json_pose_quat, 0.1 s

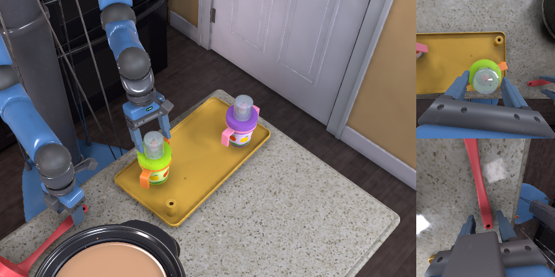R 501 -296 38, 0 0 -100, -99 -15 0, 50. L 548 -47 160, 29 -5 -96, -17 -99 0, 70. Base. Camera 1183 -583 1157, -41 49 -77, 73 68 4
{"right": {"position": [0.501, -0.296, 0.038], "rotation": [0.001, -0.758, 0.653, 0.000], "gripper": 0.050}, "left": {"position": [0.548, -0.047, 0.160], "rotation": [0.012, 0.986, -0.084, 0.147], "gripper": 0.070}, "base": [0.000, 0.000, 0.000]}

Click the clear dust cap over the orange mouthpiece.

{"right": {"position": [0.500, -0.296, 0.037]}}
